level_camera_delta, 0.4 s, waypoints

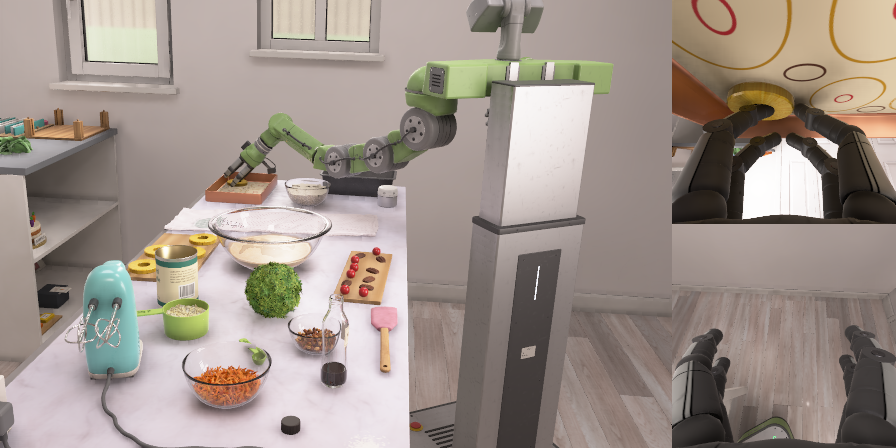R 613 369 2425, 0 71 71, 100 0 0, 126, tips 18 -74 147, 18 74 147, -18 74 147, -18 -74 147. L -333 578 2300, -66 73 15, -22 0 -98, 20, tips 18 18 147, 18 -18 147, -18 -10 145, -18 10 145. Base. Camera 1519, 1 30 95, 100 -3 0

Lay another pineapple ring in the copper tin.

R500500500 L500496500500500500514t500507499i500492499m500487501r500513501 B500500500
